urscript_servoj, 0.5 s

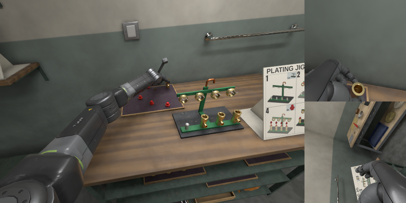R joints 29 135 26 131 -100 56 13, 411 -258 1338, 91 40 10, 40 -81 -43, 96, tips 15 -12 123, 21 106 124, 4 106 125, -13 107 122, -28 104 102. L joints 82 35 -72 43 43 -36 101, 806 396 895, 65 -37 -66, -49 -87 0, 13, tips 14 -26 124, 15 -66 125, 6 -44 63, -9 -41 57, -21 -41 51. Torso joints 217. Base. Head 33 32. Camera 127 49 1316, 64 46 -61, 54 -84 -6
servoj([0.5112, 2.3485, 0.4589, 2.2889, -1.7489, 0.9807, 0.2327]) # right
rq_move(0) # right
set_thumb([0.015, -0.012, 0.123]) # right
set_index([0.021, 0.106, 0.124]) # right
set_middle([0.004, 0.106, 0.125]) # right
set_ring([-0.013, 0.107, 0.122]) # right
set_little([-0.028, 0.104, 0.102]) # right
servoj([1.4382, 0.6126, -1.2580, 0.7490, 0.7481, -0.6285, 1.7686]) # left
rq_move(219) # left
set_thumb([0.014, -0.026, 0.124]) # left
set_index([0.015, -0.066, 0.125]) # left
set_middle([0.006, -0.044, 0.063]) # left
set_ring([-0.009, -0.041, 0.057]) # left
set_little([-0.021, -0.041, 0.051]) # left
set_torso([0.217])
set_base([0.000, 0.000, 0.0000])
set_head([0.5715, 0.5646])

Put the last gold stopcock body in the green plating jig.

servoj([1.4310, 0.8422, -1.2756, 1.2924, 0.6097, -0.8890, 2.0472]) # left
rq_move(255) # left
set_thumb([0.016, -0.038, 0.122]) # left
set_index([0.017, -0.054, 0.122]) # left
set_middle([0.006, -0.046, 0.063]) # left
set_ring([-0.010, -0.043, 0.056]) # left
set_base([0.000, 0.000, -0.0004])
set_head([0.5697, 0.5637])
